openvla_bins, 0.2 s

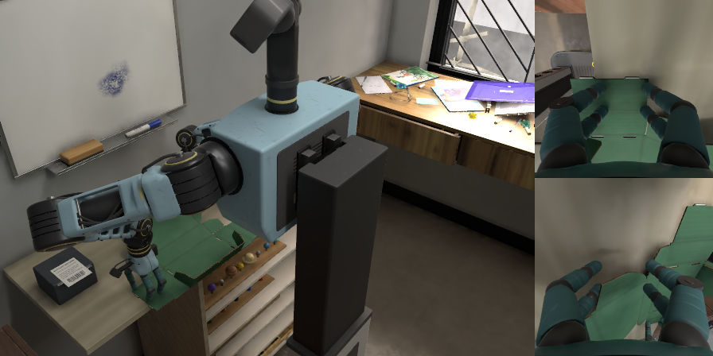R -230 82 1625, 6 95 30, 75 15 -64, 56, tips 19 -36 131, 19 36 131, -19 36 131, -19 -37 131. L -329 299 1365, 0 84 55, -76 -36 55, 45, tips 19 30 131, 19 -31 131, -19 -31 131, -19 32 131. Base. Camera 1865, 0 -84 -55

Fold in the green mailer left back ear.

134 119 116 130 127 129 129 128 128 128 128 128 128 128 128 128 128 128 128 128 128 128 127 127 128 102 128 128 128 128 128 128 128 128 128 128 127 128 128 128 128
